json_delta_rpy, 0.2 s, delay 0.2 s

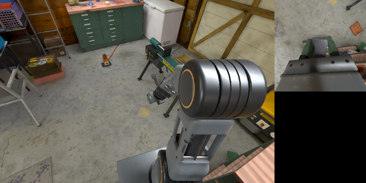R 424 -68 1038, 42 8 -91, 17 -99 0, 40. Base. Head -16 48. Camera 15 145 1604, 64 -18 -74, -27 -96 0

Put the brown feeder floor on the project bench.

{"base": {"forward": 36.7, "left": -1.7, "turn_left": -5.7}}
